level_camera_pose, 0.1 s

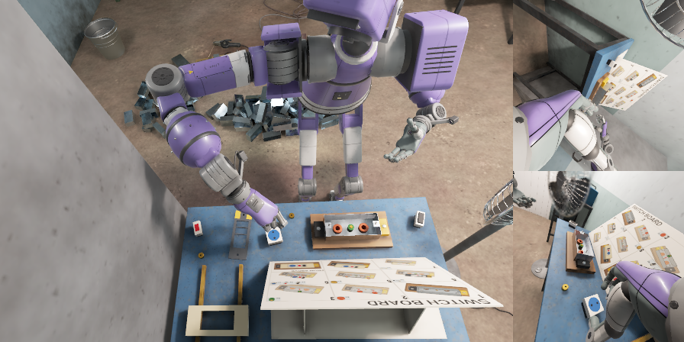R -63 797 316, 1 100 1, 82 0 -57, 35, tips 15 13 111, 15 81 111, 6 44 75, -10 40 67. L 348 781 541, -63 -70 -34, 34 -64 69, 96, tips 15 12 123, 21 -106 124, 4 -106 125, -13 -107 122. Base. Camera 1732, -10 86 51, 99 12 0
R484699329501600501582500443035t500500500i500500500m500500500r500500500 L587695385437430466534436569096t500500500i500500500m500500500r500500500 B500500500

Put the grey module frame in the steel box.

R474701329500600501594500465035m499500500r500499499
